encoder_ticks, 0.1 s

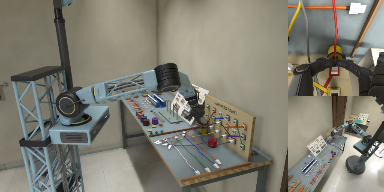R joints 6 73 62 90 -94 48 -28, 790 436 62, 35 21 -91, -45 89 4, 3, tips 0 -16 158, 30 125 157, 0 10 160, -30 125 157. Torso joints 565. Base. Camera 555 -997 719, -12 95 -29, 99 11 -4
2122,2882,2755,3075,976,2589,1733,3,0,-16,158,30,125,157,0,10,160,-30,125,157,565,0,0,2048

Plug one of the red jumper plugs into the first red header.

2116,2887,2755,3060,982,2590,1722,0,0,-12,157,30,125,157,0,4,158,-30,124,157,565,0,0,2048
